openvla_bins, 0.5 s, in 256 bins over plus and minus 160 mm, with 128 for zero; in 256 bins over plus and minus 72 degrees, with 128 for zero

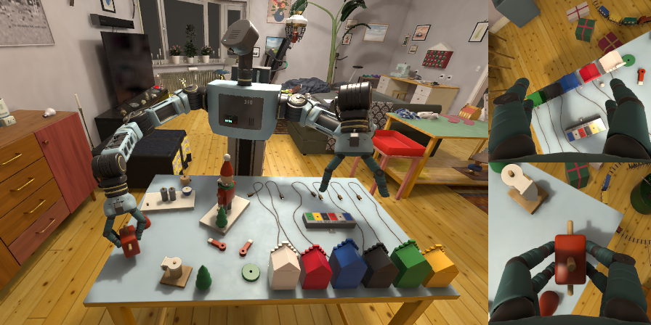R -345 223 649, 16 97 15, -85 22 -47, 33, tips 18 -24 130, 19 26 131, -19 25 131, -19 -24 131. L 264 63 532, -2 100 2, -90 -3 44, 112, tips 19 66 131, 19 -66 131, -19 -66 131, -19 66 131. Base. Camera 607, 5 -87 -49

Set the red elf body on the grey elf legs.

154 89 154 129 107 116 43 128 128 128 128 128 128 128 128 128 128 128 128 128 128 128 128 128 128 255 128 128 128 128 128 128 128 128 128 128 128 128 128 128 128
